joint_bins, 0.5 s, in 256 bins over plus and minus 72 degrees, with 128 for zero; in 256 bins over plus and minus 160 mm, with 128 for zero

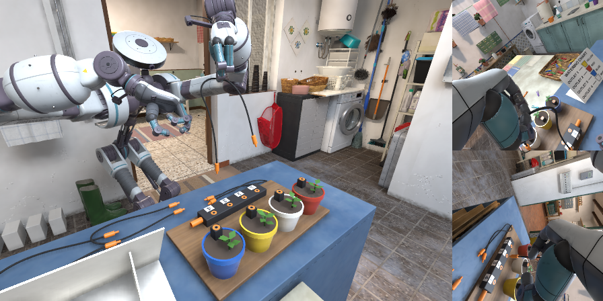R joints -24 103 81 126 85 -53 -30, 691 -306 242, 63 -24 -74, 35 94 0, 17, tips 25 32 134, 26 84 135, 8 54 93. L joints 136 6 -59 74 73 -80 21, 809 -233 390, 11 -11 -99, -68 71 -16, 0, tips 24 -49 133, 28 -64 134, 9 -56 79. Torso joints 283. Base. Camera 1166 -744 455, -51 76 -39, 83 56 0

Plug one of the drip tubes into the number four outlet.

119 116 122 128 164 156 50 36 128 128 128 128 128 128 128 128 128 128 126 128 129 126 128 132 0 128 128 128 128 128 128 128 128 128 128 128 128 128
